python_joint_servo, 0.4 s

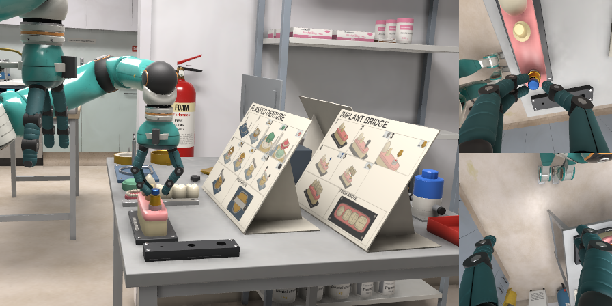R joints 157 83 -80 121 136 -103 -13, 323 -184 256, 0 0 -100, 0 100 0, 126, tips 0 -75 146, 12 74 147, -12 74 147. L joints 134 70 -87 108 -67 89 60, 471 154 112, -1 0 -100, 99 -10 -1, 20, tips 0 19 146, 12 -18 146, -12 -18 147. Torso joints 372. Base. Camera 526 -964 398, 9 98 -18, 100 -8 5
right.servo_j([2.741, 1.448, -1.400, 2.110, 2.380, -1.806, -0.225])
right.gripper.move(0.126)
right.move_thumb(0.000, -0.075, 0.146)
right.move_index(0.012, 0.074, 0.147)
right.move_middle(-0.012, 0.074, 0.147)
left.servo_j([2.341, 1.219, -1.512, 1.890, -1.178, 1.555, 1.053])
left.gripper.move(0.020)
left.move_thumb(0.000, 0.019, 0.146)
left.move_index(0.012, -0.018, 0.146)
left.move_middle(-0.012, -0.018, 0.147)
torso.move(0.372)
base.move(0.000, 0.000, 0.000)

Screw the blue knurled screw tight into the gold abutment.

left.servo_j([2.410, 1.227, -1.606, 1.898, -1.154, 1.512, 1.905])
left.move_index(0.012, -0.018, 0.147)
left.move_middle(-0.012, -0.019, 0.147)
